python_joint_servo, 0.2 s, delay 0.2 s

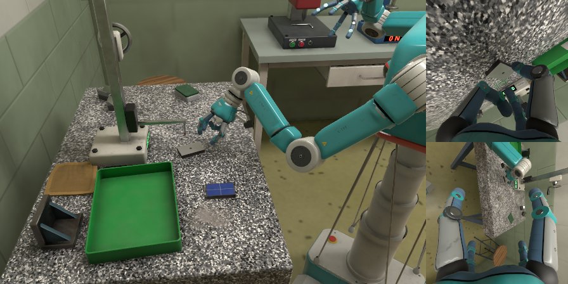R joints 63 37 -20 129 79 -88 87, 380 -48 325, 29 72 -63, 94 -11 32, 126, tips 0 -73 123, 72 0 123, 0 72 123, -72 0 123. L joints 33 23 -4 93 -6 -107 -31, 544 422 55, 31 47 -82, -84 54 -1, 69, tips 0 41 123, -17 0 79, 0 -41 123, -30 0 123. Torso joints 506. Camera -41 1139 696, 50 -63 -59, -79 -62 -1
right.servo_j([1.091, 0.643, -0.352, 2.247, 1.383, -1.532, 1.517])
right.gripper.move(0.126)
right.move_thumb(0.000, -0.073, 0.123)
right.move_index(0.072, 0.000, 0.123)
right.move_middle(0.000, 0.072, 0.123)
right.move_ring(-0.072, 0.000, 0.123)
left.servo_j([0.579, 0.398, -0.066, 1.627, -0.107, -1.872, -0.536])
left.gripper.move(0.069)
left.move_thumb(0.000, 0.041, 0.123)
left.move_index(-0.017, 0.000, 0.079)
left.move_middle(0.000, -0.041, 0.123)
left.move_ring(-0.030, 0.000, 0.123)
torso.move(0.506)

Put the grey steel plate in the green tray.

left.servo_j([0.591, 0.422, -0.046, 1.454, -0.085, -1.707, -0.543])
left.gripper.move(0.070)
left.move_thumb(0.000, 0.042, 0.124)
left.move_middle(0.000, -0.041, 0.124)
left.move_ring(-0.029, 0.000, 0.123)
